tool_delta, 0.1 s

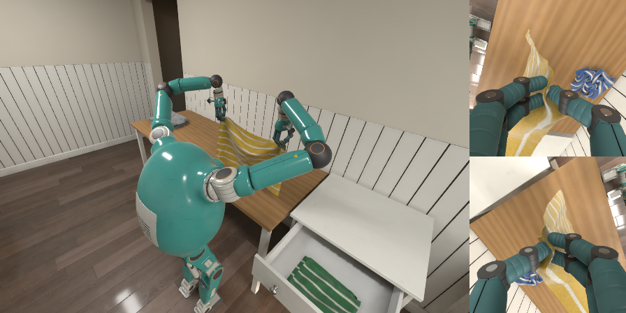R 263 448 872, 15 98 14, -92 19 -33, 0, tips 0 -6 142, 12 8 145, -12 7 145. L -56 450 1191, 16 98 14, 38 -19 91, 0, tips 0 8 143, 12 -8 144, -12 -9 145. Base. Camera 1666, 2 52 85, 100 -5 0

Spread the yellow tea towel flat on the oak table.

R500500500500500500501t500506497i500494498m500495498 L500500500t500493497i500505498m500505498 B500500500
